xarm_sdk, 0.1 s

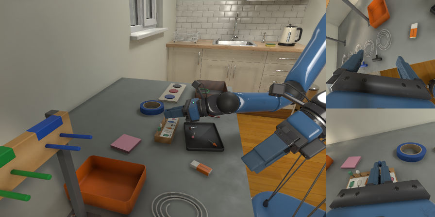R 705 -5 60, 94 -12 -32, -13 -99 0, 9. L 497 336 138, 72 20 -66, -41 -65 -64, 94. Camera 642 657 409, 11 -89 -44, -99 -13 0
right.set_servo_cartesian([704.8, -5.1, 60.1, -179.6, -71.5, -7.9])
right.set_gripper_position(80)
left.set_servo_cartesian([496.5, 335.8, 138.2, -136.0, -22.7, -52.4])
left.set_gripper_position(850)

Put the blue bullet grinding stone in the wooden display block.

right.set_servo_cartesian([704.9, -5.0, 57.8, -179.6, -71.5, -7.9])
right.set_gripper_position(65)
left.set_servo_cartesian([496.5, 335.9, 138.2, -136.0, -22.7, -52.4])
